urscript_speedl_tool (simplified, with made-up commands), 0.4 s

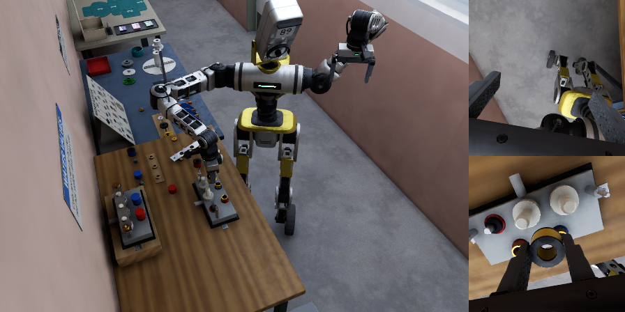R -121 1106 1016, 1 100 0, -26 0 97, 38. L 389 717 1122, 0 100 0, -99 0 14, 110. Base. Camera 2097, -2 70 72, 100 3 0

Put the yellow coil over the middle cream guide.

right: speedl(in_tool([0.058, -0.060, -0.029, 0.01, 0.01, 0.11]), a=5)
right: rq_move(174)
left: speedl(in_tool([0.000, 0.000, 0.000, 0.00, 0.00, 0.00]), a=5)
left: rq_move(0)
set_base([0.000, 0.000, 0.000])
